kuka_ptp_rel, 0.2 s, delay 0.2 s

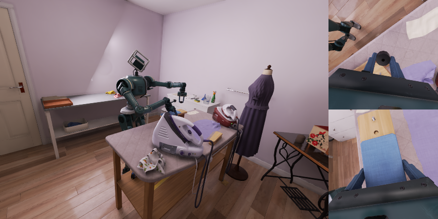R joints 53 16 -61 94 -121 70 -6, 484 73 992, 20 57 -80, 94 -35 -2, 100. L joints 76 59 -67 96 83 -101 -32, 477 332 1068, 1 1 -100, 92 39 1, 37. Torso joints 479. Base. Camera 1001 -1265 1536, -40 85 -34, 89 45 8

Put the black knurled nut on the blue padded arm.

R: PTP_REL {A1 -0.03, A2 0.03, A3 0.01, A4 -0.01, A5 0.02, A6 -0.03, A7 -0.05}
R: GRIP(89.6)
L: PTP_REL {A1 0.12, A2 -8.24, A3 -0.86, A4 -6.58, A5 -2.52, A6 0.53, A7 6.63}
L: GRIP(0.0)
